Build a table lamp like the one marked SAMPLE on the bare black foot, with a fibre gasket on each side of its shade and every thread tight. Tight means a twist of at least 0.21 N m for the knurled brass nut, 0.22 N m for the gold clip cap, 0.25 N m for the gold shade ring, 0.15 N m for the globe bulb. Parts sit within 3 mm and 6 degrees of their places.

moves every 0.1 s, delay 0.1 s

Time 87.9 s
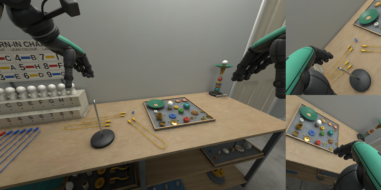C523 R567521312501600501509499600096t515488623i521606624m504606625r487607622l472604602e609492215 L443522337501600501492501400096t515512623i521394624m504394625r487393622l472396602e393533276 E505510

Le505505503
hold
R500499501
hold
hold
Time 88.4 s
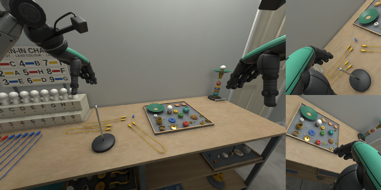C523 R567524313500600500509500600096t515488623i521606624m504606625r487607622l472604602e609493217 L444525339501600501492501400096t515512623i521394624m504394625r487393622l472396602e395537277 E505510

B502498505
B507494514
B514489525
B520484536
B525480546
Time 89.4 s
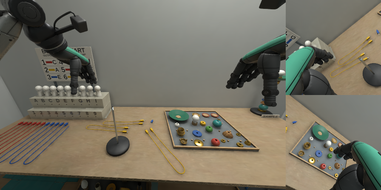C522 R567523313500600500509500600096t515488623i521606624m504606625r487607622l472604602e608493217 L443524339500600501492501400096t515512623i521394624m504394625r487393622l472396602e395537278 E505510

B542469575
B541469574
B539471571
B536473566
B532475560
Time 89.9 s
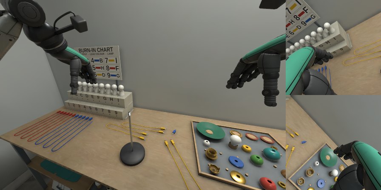C523 R567523313500600500509500600096t515488623i521606624m504606625r487607622l472604602e607493212 L443524339500600501492501400096t515512623i521394624m504394625r487393622l472396602e395537278 E505510

B528478552
B524481543
B518485533
B512490523
B506496511
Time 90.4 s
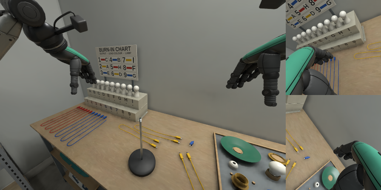C523 R567524313500600500509500600096t515488623i521606624m504606625r487607622l472604602e608493216 L443525339500600501492501400096t515512623i521394624m504394625r487393622l472396602e394537277 E505510

L498499497500500500500
hold
L500499499
hold
hold
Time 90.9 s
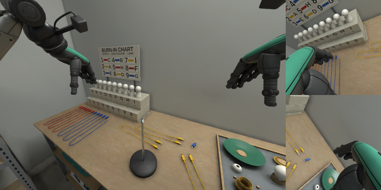C522 R567523313500600500509500600096t515488623i521606624m504606625r487607622l472604602e609493217 L444524339500600501492501400096t515512623i521394624m504394625r487393622l472396602e395537278 E505510

hold
hold
hold
hold
hold
E489504
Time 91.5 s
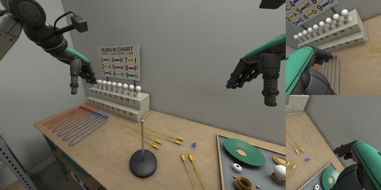C523 R567523313500600500509500600096t515488623i521606624m504606625r487607622l472604602e609493217 L444524339500600501492501400096t515512623i521394624m504394625r487393622l472396602e395537278 E505510

E463512
E429522
E397532
E377538
E374539
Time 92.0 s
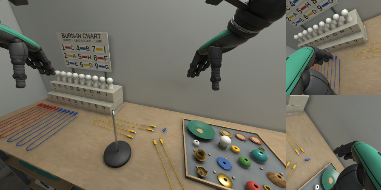C528 R538521330500600500479500598096t515488623i521606624m504606625r487607622l472604602e606491250 L412522318500600501522501402096t515512623i521394624m504394625r487393622l472396602e384535246 E488515

E388535
E417526
hold
hold
hold
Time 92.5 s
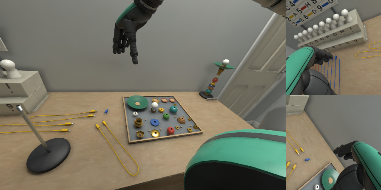C533 R483519337500600500436500577096t515488623i521606624m504606625r487607622l472604602e581488299 L378520268500600501565501424096t515512623i521394624m504394625r487393622l472396602e387532191 E460524

hold
hold
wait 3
R503499502
R508497505500502501500
R514496510500503502500e510505497
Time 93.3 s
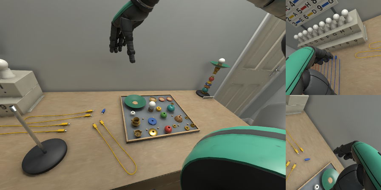C533 R483519338500600500436500577096t515488623i521606624m504606625r487607622l472604602e581489299 L378520268500600501566501424096t515512623i521394624m504394625r487393622l472396602e387532190 E459524

R520495514501504502500e514508496
R526494517501505503500e517512496
R531495519500505503500e519516496
R534497520500505504500e521519496
R536500521499505504500e521523497
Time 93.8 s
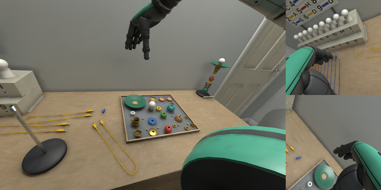C533 R498516348493600501443495582096t515488623i521606624m504606625r487607622l472604602e591497297 L378520267500600501565501424096t515512623i521394624m504394625r487393622l472396602e387532190 E459524

R536503520498504504500e520526499
R534508519498503504500e518530501
R530512517497502505500e516533503
R524516515496500504500e511535507
R515519512496498504500e506535510
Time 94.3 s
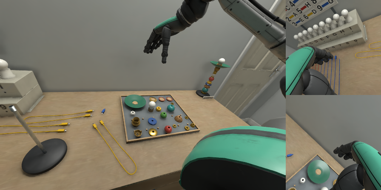C533 R515521357484599496448495585096t515488623i521606624m504606625r487607622l472604602e600514299 L377520268500600501565501424096t515512623i521394624m504394625r487393622l472396602e387532190 E459524

R507521510497496503500e501534512
R498521507498493502500e495533516
R489520503498491501500e490529519
R480517500499489500500
R475514498500488498500e480523524
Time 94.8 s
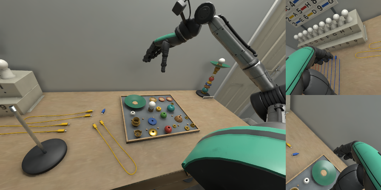C533 R512532360481598489437496578096t515488623i521606624m504606625r487607622l472604602e597530307 L377520268500600501566501424096t515512623i521394624m504394625r487393622l472396602e387532190 E459524

R471510496501487497500e477518524
R469506493503487497500e477509521
R469503491504488496500e476504519
R470501490505489495500e476501517
R472498491506489495500e479498514
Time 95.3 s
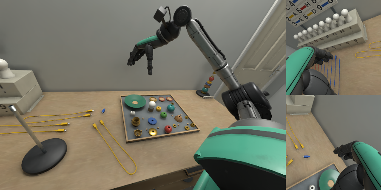C534 R498535357489599490422498563096t515488623i521606624m504606625r487607622l472604602e587535316 L378520267500600501566501424096t515512623i521394624m504394625r487393622l472396602e387532190 E459524

R476497490506490496500e481493511
R480497491505492496500e484495509
R484496493504494496500e486494507
R488498494504495497500e490496505
R492497496503497498500e493496503
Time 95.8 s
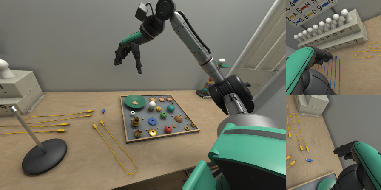C533 R487535353499600498413500550096t515488623i521606624m504606625r487607622l472604602e576533323 L377520268500600501566501424096t515512623i521394624m504394625r487393622l472396602e387532190 E459524

R496499498501498499500
R499499499
hold
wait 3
Ri499500500m500490500r500497501
Ri497500500m500466493r500476499l501488505
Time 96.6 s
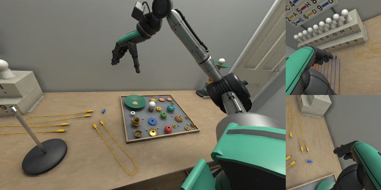C533 R485534353500600500412500548096t515488623i521606624m504606625r487607622l472604602e574532323 L377520268500600501566501424096t515512623i521394624m504394625r487393622l472396602e387532190 E459524

Ri495500500m501445471r501442481l504457504
Ri495500500m502451457r502440455l507437480
Rm502473462r503462450l506450456
Rm501492480r501489468l503478458
Rm500498493r501499489l500498477
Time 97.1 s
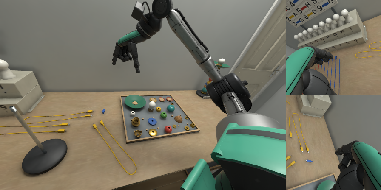C533 R485534353500600500412500548072t515488623i515605624m506544582r490539575l479537575e574532323 L377520268500600501566501424096t515512623i521394624m504394625r487393622l472396602e387532190 E459524

Rm500500495l500501492
Ri500498501m500500496r500501495l500501496 Lm500501500r500501500
R504506498499497499500t500506502i500488502 L500501501501503498500t500494501i500506501m500506500r500506500l500504502
R511517496497493498500t500511501i500483499 L501504503502507495500t500489501i500511501m500512500r500512500l500509504e499500492
R518529494495489498500t500511501i500486497 L502507504503510492500t500488501i500512501m500512500r500512500e499502489
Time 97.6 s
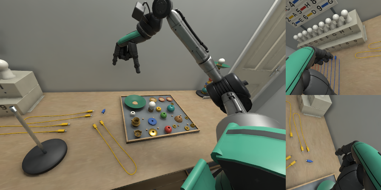C533 R486535352501600499411501546069t515489623i515602625m506543575r490540567l478539560e575533323 L377521268501600501564500423096t515511623i521396625m504396625r488395622l472397603e387533190 E459524

R522536492493486498500t500510500i500490490 L502508506505513490500t500487500i500512500m500512500r500512500l500504502e499507492
R524538492492484498500t500509495 L502508507506514489500t500488500i500511500m500512500r500512500l501506503
R524540491492483498500t500511489i500497493 L501510507506514489500t500488500i500511500m500512500r500512500l501510503
R524540491492484498500t500510495i500496499m500500499 L501510507507514489500t500487500i500511500m500512500r500512500l500515502
R524541491491484499500t500514502i501487496m500500497r500500498l501501498 L501510506508514490500t500499500i500500499m500500499r500505500l500510501
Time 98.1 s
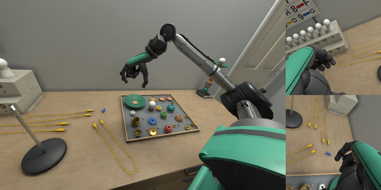C534 R499555347507599487402509519038t516510618i515583615m506543575r490540566l478539560e590535314 L379525272521597508542498409057t515489624i521417626m504417625r488417622l473412609e387537186 E459524

R524540492491484499500t500498500i500500499m500501500r501500500l501500500 L502510506509514490500t500490499i500505499m500502499r500505500l500507500
R524540492491485499500t500500496i500502500m500500501r500500501 L502510507509514490500t499500500i500503500m500503500l500502500
R524540492491485500500t500505496i500497500m500500499r500500499l500500499 L502510507510513490500t500497500i500505501m500504501r500504500l500504500
R524540492491484501500t499497497i499503500m500500501r499500500l500500501 L502510507510513490500t500499500i500503500m500504500r500502500
R524540492490484501500t500499500i500500499m501500500l500501500 L501510507510513491500t501492499i500504500m500501500e504519507
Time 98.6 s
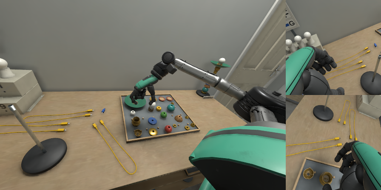C534 R511575342513596476401511491031t515515616i515578614m506544574r490540566l479539559e595535310 L381529275539591515520507402045t515483624i521423625m504422625r488424622l473421609e387544185 E459524

R524541492490485501500t500503499i501497498m500500498r500501498l500500498 L501510507511512491500t502479496i500510498m500505499
R524541491490485501500t500498500i500501500m500500501r500500501l500500501 L502510506510511492500t500497500i500502500m500501500
R523541491490485502500t500497497i500505501m500500501r500500501l500499501 L502508505508509494500t499506501i500498500m500501500
R520535493491487502500 L501505503506505496500i500495501
R517528494493490501500 L500502501503502498500
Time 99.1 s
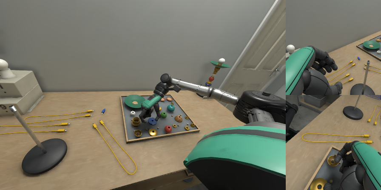C533 R524598337519591463407504462033t515513615i515579614m506544574r490540566l478539559e594538311 L382535279555581520502524403032t515474624i521428625m504426625r488425622l472423609e389553189 E459524

R511517496496494501500
R505507498
R501501499500499500500
hold
hold
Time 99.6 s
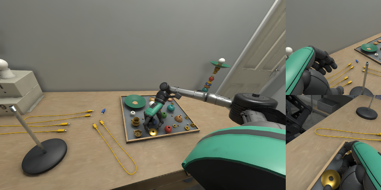C533 R530606335522588459412500453036t515512613i515582614m507544574r490540566l478539560e592541312 L382535279557579522500526403039t515480624i521426625m504426625r488425622l473423609e389554189 E459524

hold
R500509500
R501518500
R501520500
R501517501
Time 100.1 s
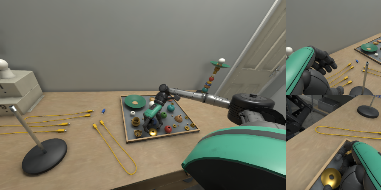C533 R530611335522588459412500453036t515511613i515582614m507544574r490540566l478539560e591543313 L382535279557579522500526403039t515480624i521426625m504426625r488425622l473423609e389554189 E459524

R501510500
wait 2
R500500500
hold
R500501500
R500503500
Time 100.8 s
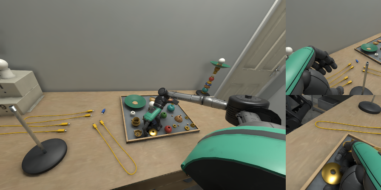C533 R530614336522588459412500453036t515512613i515582614m507544574r490540566l478539560e591543313 L382535279557579522500526403039t515480624i521426625m504426625r488425622l473423609e389554189 E459524

R500505500
R500499499
Rt497500500
Rt498500500
Rt499500500
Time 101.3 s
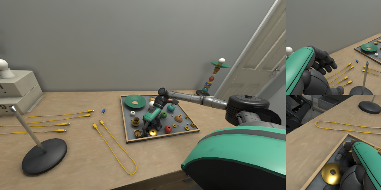C533 R530614335522589459412500453037t515511613i515582614m507544574r490540566l478539560e591543313 L382535279557579522500526403039t515480624i521426625m504426625r488425622l472423609e389554189 E459524

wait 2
R501503500t501504494i500496493
R502506500t501505494
Ri501496495
R501502500t500505498i501495499
Rt500505499
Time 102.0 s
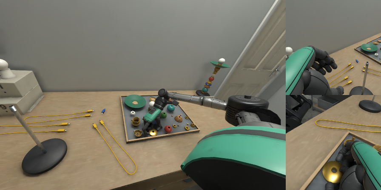C533 R531616335522588459412500453030t517516607i516578607m507544574r490540566l478539560e590544313 L382535279557579522500526403039t515480624i521426625m504426625r488425622l473423609e389554189 E459524

Rt500504500i499500500
Rt499502500i500498500m500500499r500500499
Rt499504500i500496499m500500497r500500497l501501498
Rt499505499i501494498
Rt499506498i501493498m500500497r500500497l501501497
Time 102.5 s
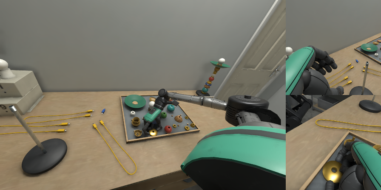C533 R531616336522589459412500453027t517518607i516576608m507544573r490540565l478539559e590544313 L382535279557579522500526403039t515480624i521426625m504426625r488425622l473423609e389554189 E459524

Rm500500497r500500497
R499498500i501494499m500500497l501500498
R498488499m500500497r500500497l500500498
R495476498500502500500
R481470494502508500500t500504499m500500497r500501497l500500498
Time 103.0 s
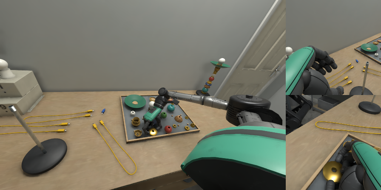C533 R530613335522589459412500453026t516519606i516576608m507544568r490540560l479540555e591543313 L382535279557579522500526403039t515480624i521426625m504426625r488425622l473423609e389554189 E459524

R466469489503513500500
R459470487504516500500m500500497r500501497l500501498
R457471487504517501500
R456472487503517501500
R456472486503518501500t500505499m500501498r500501499l500501498
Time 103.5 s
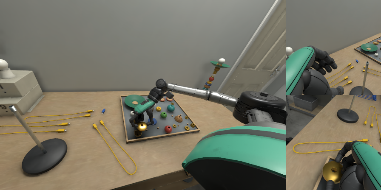C533 R508596329510591461402502480026t517519607i516576608m507544564r490541557l478541552e594538311 L382535279557579522500526403039t515480624i521426625m504426625r488425622l472423609e389554189 E459524

R456472486503518501500
R457472486502518501500
R456472487501518501500
R456472487501518501500
R457472487501518501500
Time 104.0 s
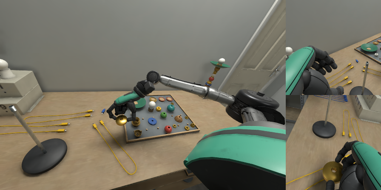C533 R483581322496593463401501513026t516519607i516576608m507545562r490542556l478542551e589540314 L382535279557579522500526403039t515480624i521426625m504426625r488425622l472423609e389554189 E459524

R457472487501518502500
R456473487500518502500e471505518
R456473487499518502500
R456472487499518501500
R456472487498518502500
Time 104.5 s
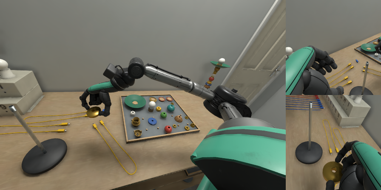C533 R462568316483592465409499541026t516519607i516576608m507545562r490542556l478542551e577543322 L382535279557579522500526403039t515480624i521426625m504426625r488425622l472423609e389554189 E459524

R456472487498518502500
R457473487498518502500
R457473487497518502500
R458474487496517502500
R464477488497514502500
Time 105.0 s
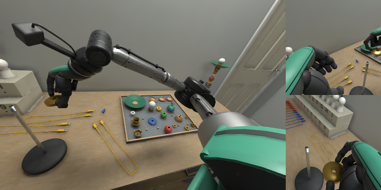C533 R435552309469590468428500570026t516519607i516576608m507545562r490542556l478542551e544541330 L382535279557579522500526403039t515480624i521426625m504426625r488425622l473423609e389554189 E459524

R473483491498511501500e466487499
R485491495499506501500
hold
hold
hold
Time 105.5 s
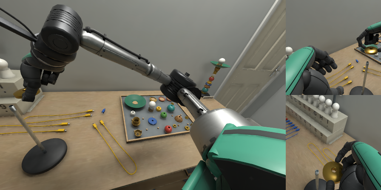C534 R427547306464589470436500577026t516519607i516576608m507545562r490542556l478542551e535537329 L382535279557579522500526403039t515480624i521426625m504426625r488425622l473423609e389554189 E459524

R493504493501500503500
R485508486502500506500
R483510484503500507500
R485508486503500507500
R492505491
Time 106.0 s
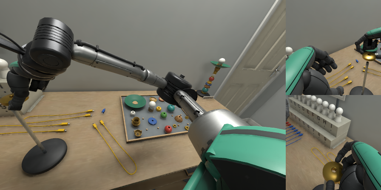C533 R422550301458586473436493576026t516519607i516576608m507545562r490542556l478542551e532540329 L382535279557579522500526403039t515480624i521426625m504426625r488425622l473423609e389554189 E459524

hold
hold
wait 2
R500500500
R500502500
R500504500
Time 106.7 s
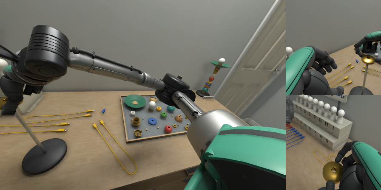C533 R420552300456586473436490576026t516519607i516576608m507545562r490542556l478542551e530541328 L382535279557579522500526403039t515480624i521426625m504426625r488425622l473423609e389554189 E459524

R500505500
R500505500
R500505499
R500506499
R500506500
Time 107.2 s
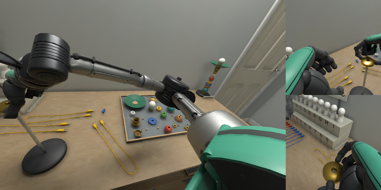C533 R420554300456586473436491576026t516519607i516576608m507545562r490542556l478542551e530543328 L382535279557579522500526403039t515480624i521426625m504426625r488425622l473423609e389554189 E459524

R500505500t501505499r499501500
R500505500
R500505500
R500504500
hold
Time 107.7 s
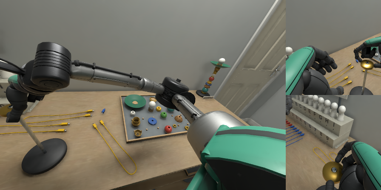C533 R420558300456586473436491576026t517519607i516575608m507545562r489543556l478542551e531545328 L382535279557579522500526403039t515480624i521426625m504426625r488425622l473423609e389554189 E459524

hold
hold
R500512500e503502500
R500525500
R500535500
R500539500500501500500
